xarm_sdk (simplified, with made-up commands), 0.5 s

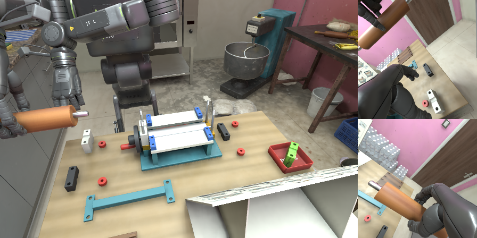R 606 -199 1175, 0 1 -100, 100 -1 0, 38, tips 15 20 124, 23 72 125, 6 72 126, -10 43 55, -22 42 50. L 415 -180 1046, 0 0 -100, -100 2 0, 86, tips 15 4 124, 24 -97 126, 6 -97 125, -10 -40 66, -21 -39 60. Base. Camera 968 39 1429, -75 17 -64, 23 97 -1
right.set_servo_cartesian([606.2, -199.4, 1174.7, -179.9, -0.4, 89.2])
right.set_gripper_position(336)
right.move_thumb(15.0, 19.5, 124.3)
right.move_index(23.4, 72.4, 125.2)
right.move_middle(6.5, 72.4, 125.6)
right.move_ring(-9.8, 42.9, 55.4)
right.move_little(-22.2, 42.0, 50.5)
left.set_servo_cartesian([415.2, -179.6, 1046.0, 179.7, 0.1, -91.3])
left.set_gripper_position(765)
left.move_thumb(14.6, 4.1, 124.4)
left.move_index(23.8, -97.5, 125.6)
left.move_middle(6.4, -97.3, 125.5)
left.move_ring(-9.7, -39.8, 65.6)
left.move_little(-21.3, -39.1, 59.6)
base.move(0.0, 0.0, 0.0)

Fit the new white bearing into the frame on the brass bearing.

right.set_servo_cartesian([606.2, -195.9, 1176.6, -179.9, 0.0, 89.2])
right.set_gripper_position(203)
right.move_thumb(17.3, 44.7, 117.4)
right.move_index(22.8, 60.0, 122.5)
right.move_middle(5.4, 58.2, 120.4)
right.move_ring(-10.0, 42.2, 55.8)
right.move_little(-21.6, 41.5, 51.0)
left.set_servo_cartesian([415.1, -176.8, 1046.4, 179.7, -0.2, -91.3])
left.move_index(23.7, -96.9, 125.6)
left.move_middle(6.4, -97.5, 125.5)
left.move_ring(-9.7, -39.9, 65.2)
left.move_little(-20.8, -39.5, 58.7)
base.move(0.0, 1.6, 0.0)
